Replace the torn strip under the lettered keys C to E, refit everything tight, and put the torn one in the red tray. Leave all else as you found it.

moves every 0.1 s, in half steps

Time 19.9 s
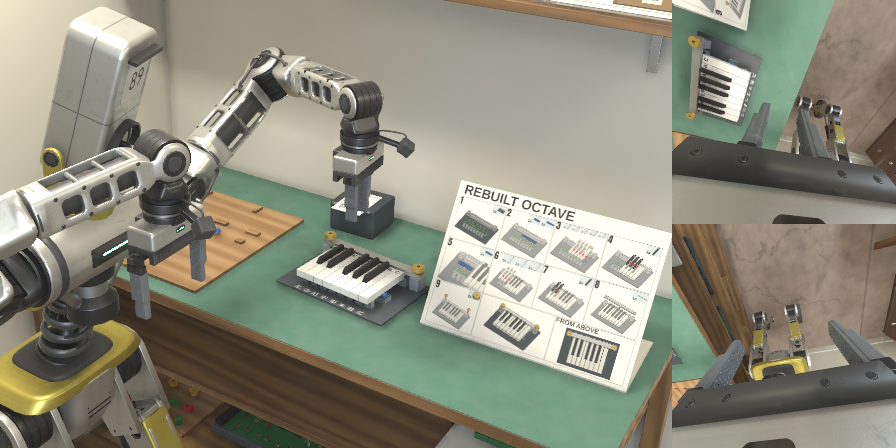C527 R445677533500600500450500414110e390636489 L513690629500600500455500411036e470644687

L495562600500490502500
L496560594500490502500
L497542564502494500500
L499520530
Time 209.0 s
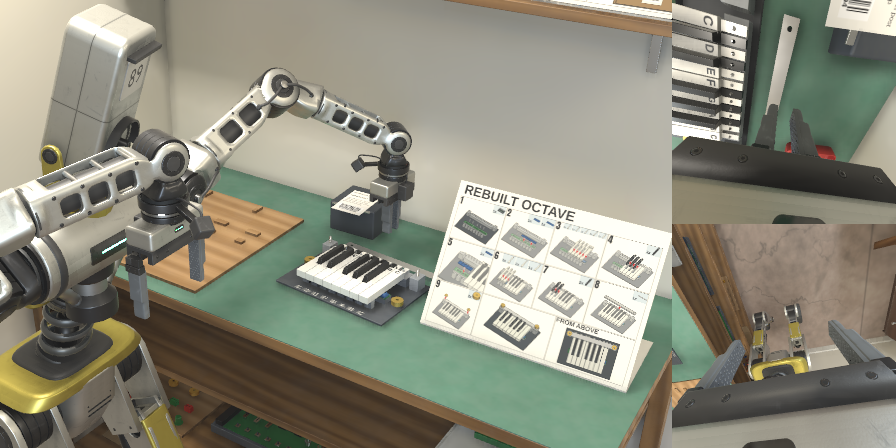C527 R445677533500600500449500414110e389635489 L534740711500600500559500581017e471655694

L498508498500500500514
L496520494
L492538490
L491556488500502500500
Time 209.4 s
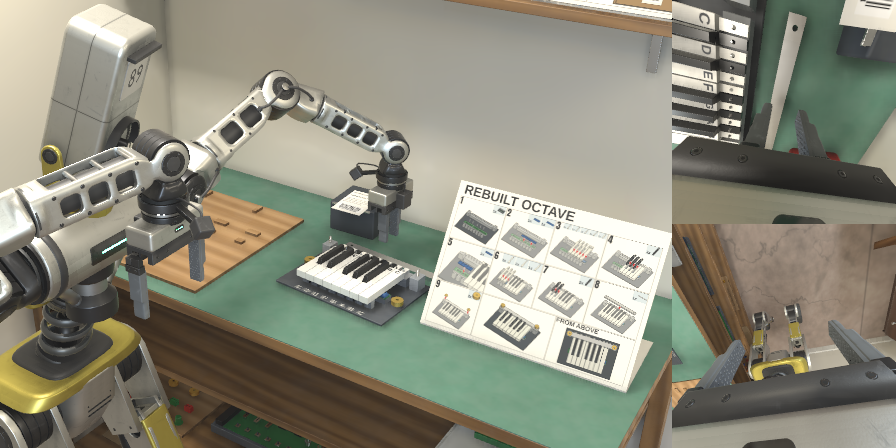C527 R445677533500600500449500414110e389635489 L533746710500600500559500581031e471656695

L491562488
L494554494
L498538498e510520500
L500524500
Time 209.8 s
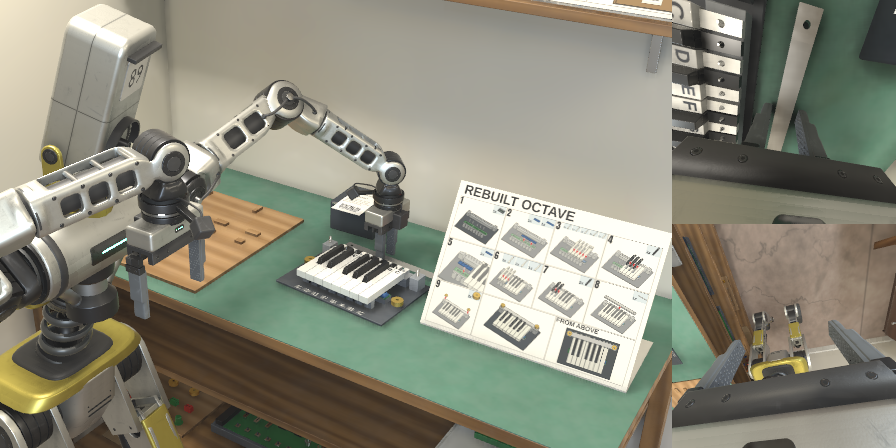C527 R445677533500600500449500414110e389635489 L532756709500600500560500580031e472662696

L500510500
L500504500
hold
hold
hold
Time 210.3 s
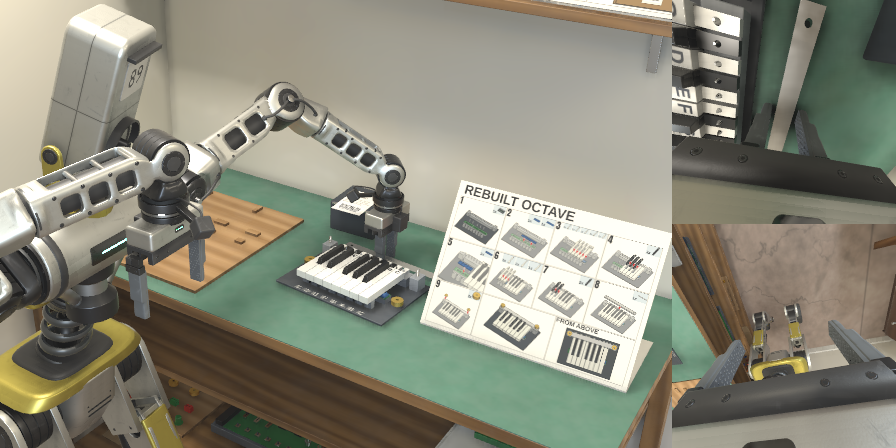C527 R445677533500600500449500414110e389635489 L532758708500600500560500580031e473663696

L500498500500500500468
hold
L500500500
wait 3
L500490500
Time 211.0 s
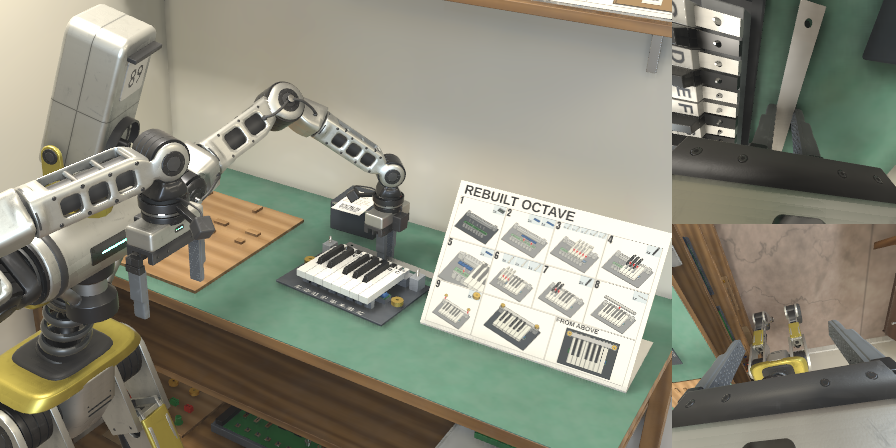C527 R445677533500600500449500414110e389635489 L532757708500600500560500580021e473663696

L500478500
L502458500
L500444498
L488442489
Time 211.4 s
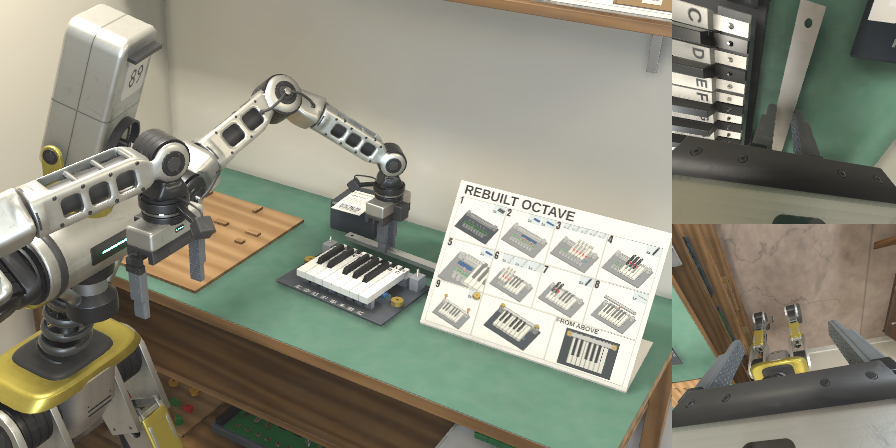C527 R445677533500600500449500414110e389635489 L532749708500600500560500580021e471657695

L475450479
L460466464
L448482455
L454494462e479456483
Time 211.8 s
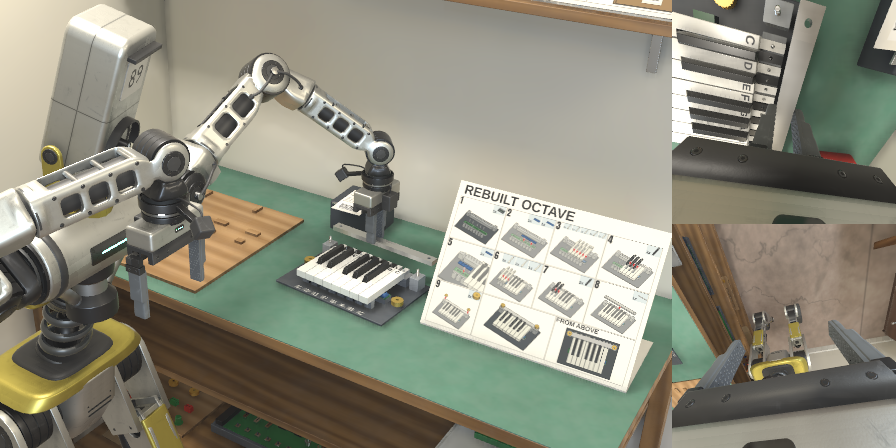C527 R445677533500600500449500414110e389635489 L524742701500600500560499580021e465645692

L467498472
L483500487
hold
L500498500
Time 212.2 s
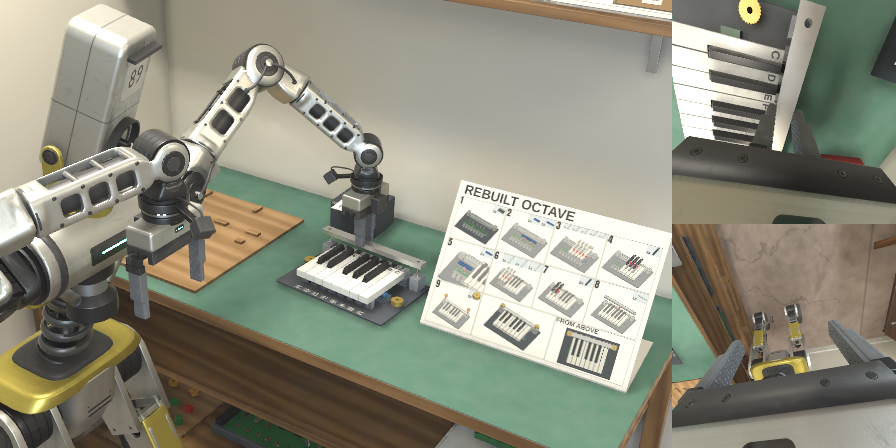C527 R445677533500600500449500414110e389635489 L519742698500600500560500580021e463641691

hold
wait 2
L500506500
L500510500
L502516500
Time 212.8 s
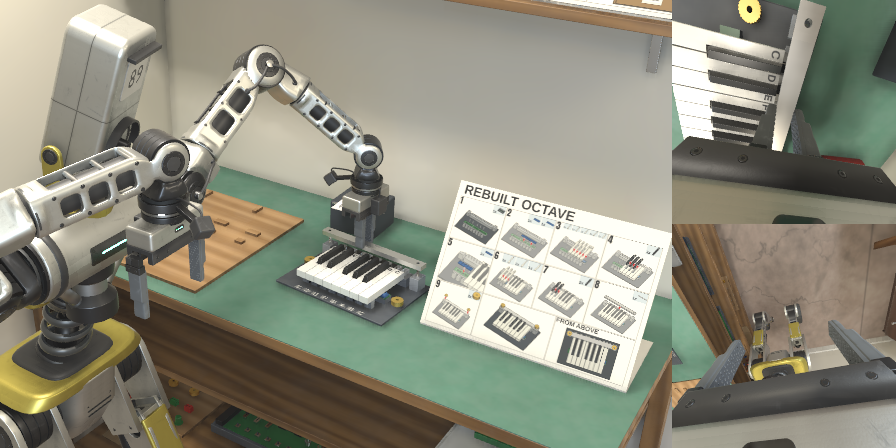C527 R445677533500600500449500414110e389635489 L519743698500600500560500580021e464642691

L502518500
L500518500
L500516500
L500512500
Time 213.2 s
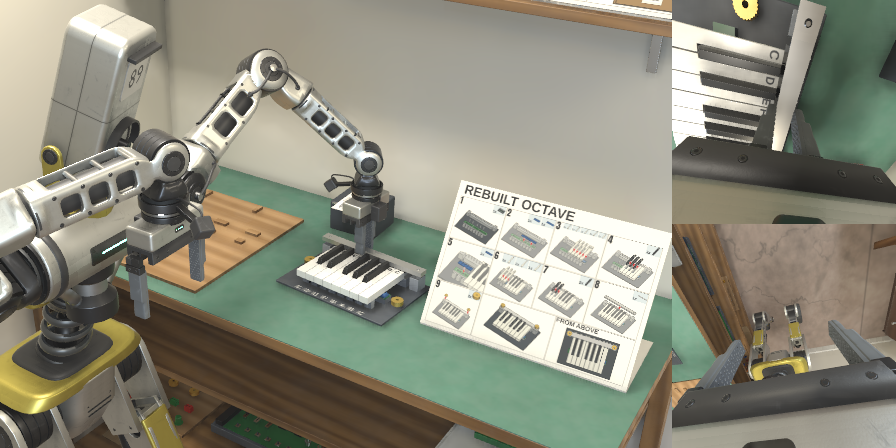C527 R445677533500600500449500414110e389635489 L519747698500600500560500580021e465644691

L500508500
hold
hold
hold
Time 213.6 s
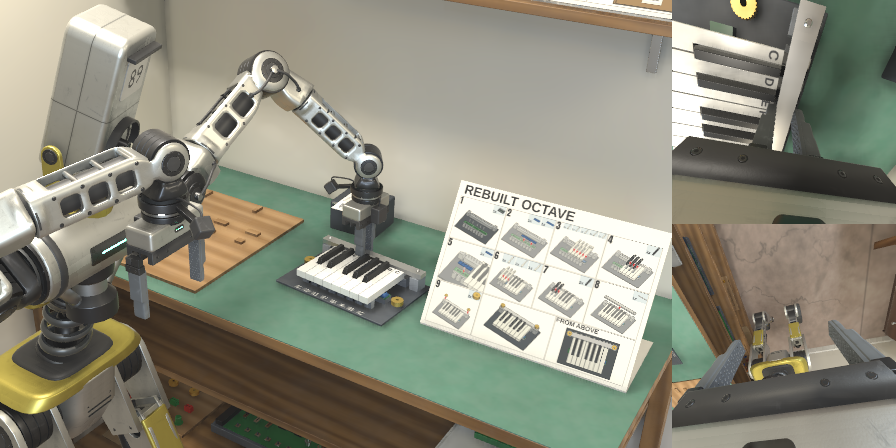C527 R445677533500600500449500414110e389635489 L519748698500600500560500580021e465645692

L500502500500500500510
L500502500500500500508
hold
hold
L500496500
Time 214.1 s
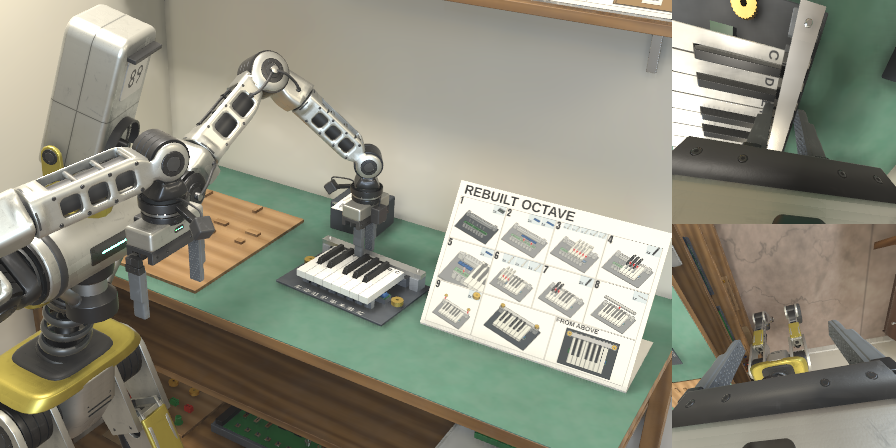C527 R445677533500600500449500414110e389635489 L519748698500600500560500580029e465645692

L500484500
L492470500
L478460501
L454464504
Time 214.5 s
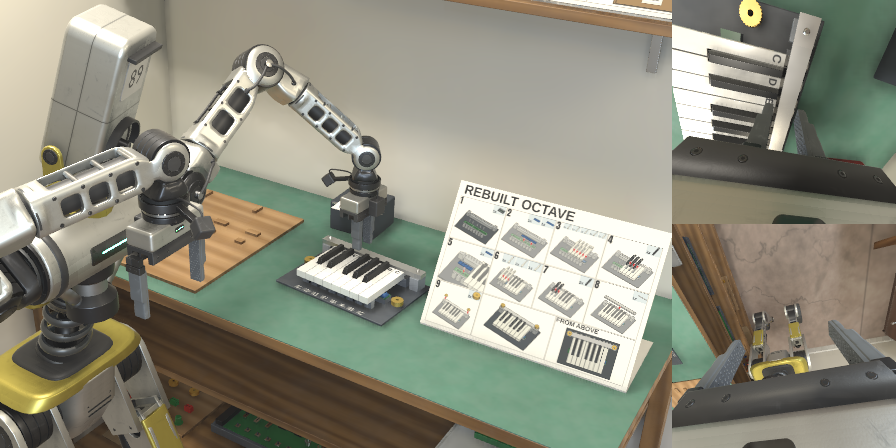C527 R445677533500600500449500414110e389635489 L517742698500600500560500580029e462641691

L422484506
L402502507e434470507
L396512507e436476507
L414516506
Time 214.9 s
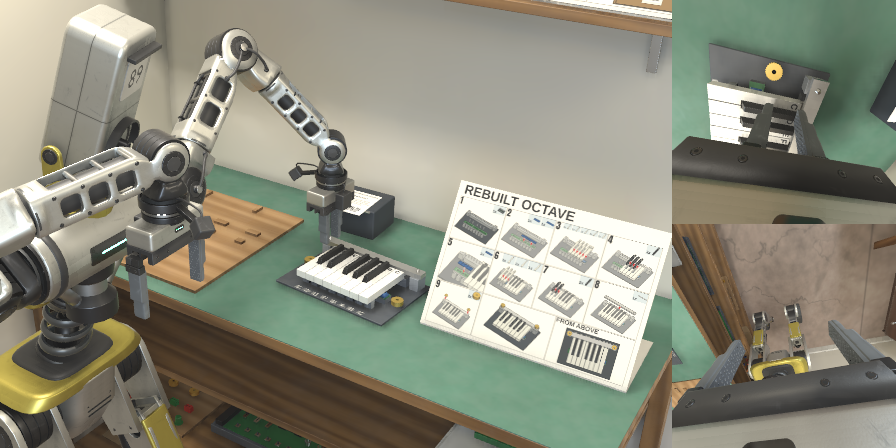C527 R445677533500600500449500414110e389635489 L500740699500600500560500580029e448633691

L444514503
L472510503
hold
hold
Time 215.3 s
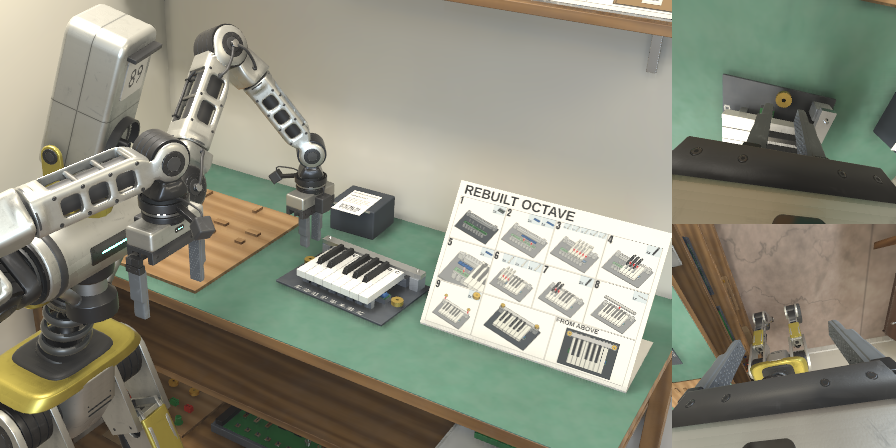C527 R445677533500600500449500414110e389635489 L489743700500600500560500580029e445632691

hold
L500512500500500502506
L500524500
L500536500
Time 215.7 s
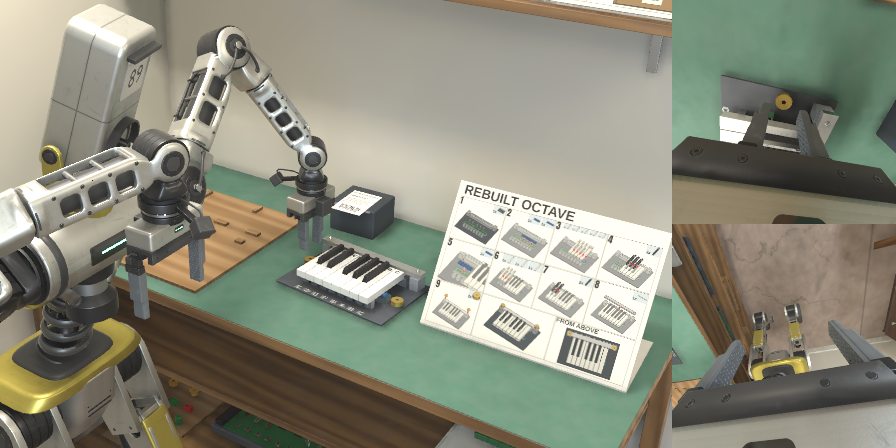C527 R445677533500600500449500414110e389635489 L490746700499600500560500580035e447633692

L500546500
L500544500
L500534500
L500520500
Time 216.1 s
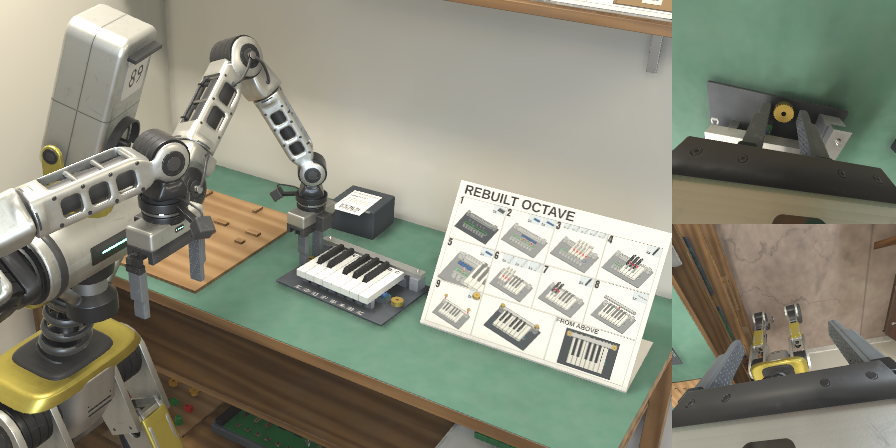C527 R445677533500600500449500414110e389635489 L489754700499600500560501580035e453638694

L500510500
L500504500
L500502500
hold
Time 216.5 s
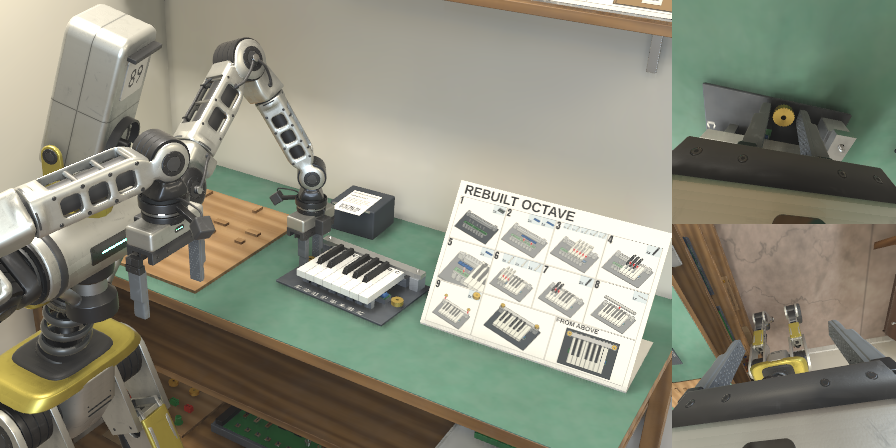C527 R445677533500600500449500414110e389635489 L489756700499600500560500580035e454639694

hold
L500500500502500500465
hold
L500500500500500500500
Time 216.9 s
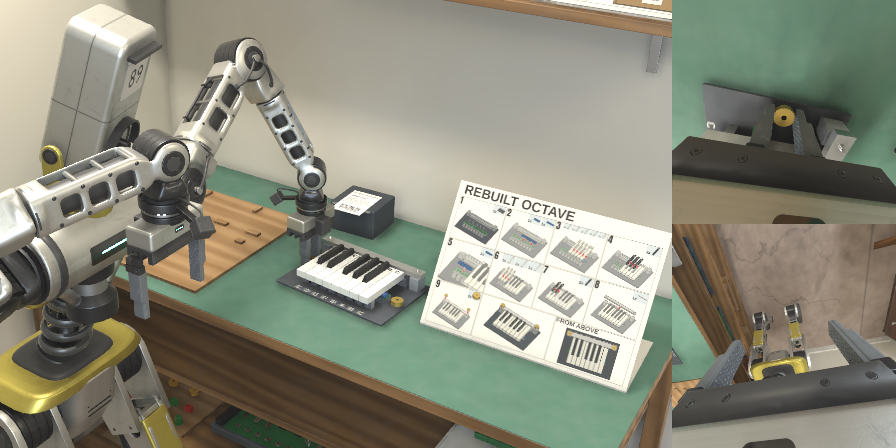C527 R445677533500600500449500414110e389635489 L489756700499600501560500580025e454639694

hold
hold
hold
L500490500
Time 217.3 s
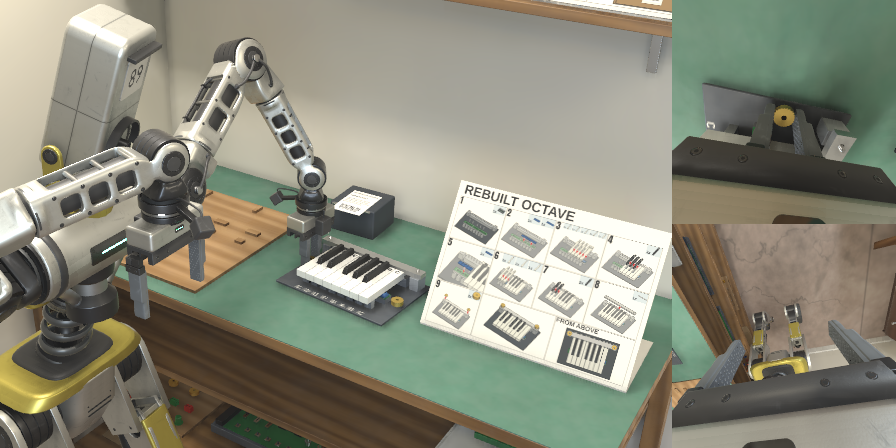C527 R445677533500600500449500414110e389635489 L489756700499600501560500580024e454639694

L500478500
L500462500
L504450502500498500500
L513448513500492500500
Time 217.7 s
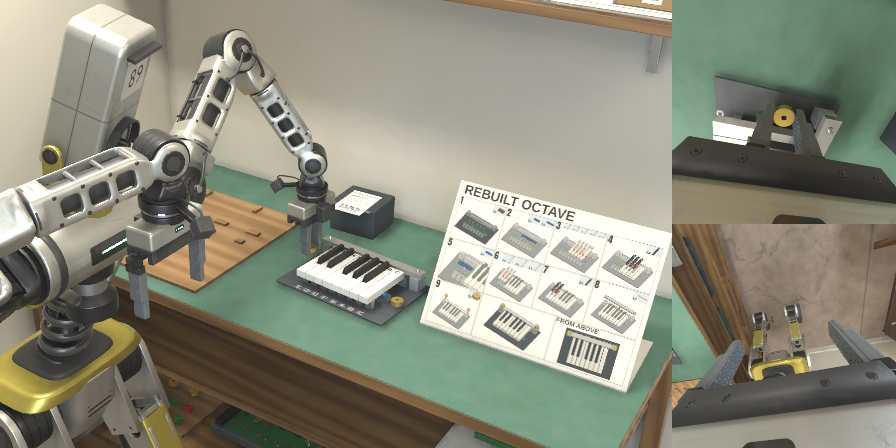C527 R445677533500600500449500414110e389635489 L490747700499600501558500581024e449635692

L523456525500484500500
L536472540500476500500
L544488548500470500500
L538498542500474500500
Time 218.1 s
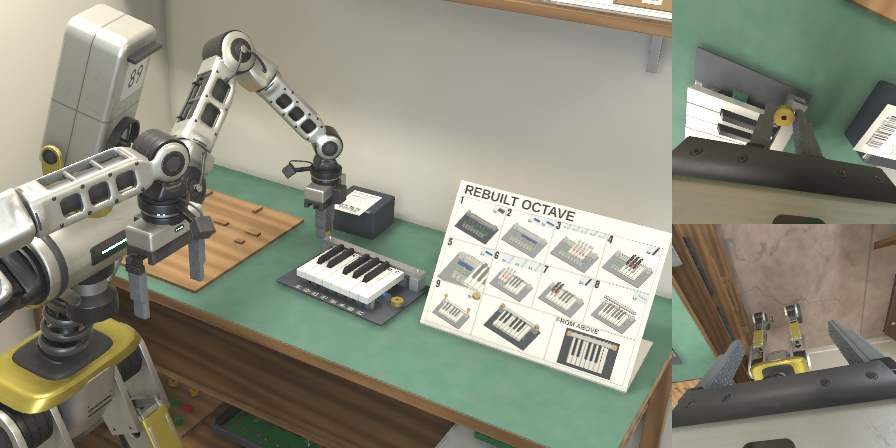C527 R445677533500600500449500414110e389635489 L498742709499600500542500591024e449636693

L525502529500482500500
L511500515
L504500504
hold
hold
